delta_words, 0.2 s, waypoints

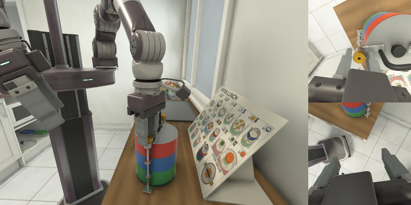R -209 108 270, 33 92 21, 54 0 -84, 94. L -15 198 324, 0 100 0, 57 0 82, 34. Base. Camera 1250, 0 30 95, 100 -1 0

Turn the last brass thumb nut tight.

R right 0 tipaway 0 L right 0 ccw 26 B500500500
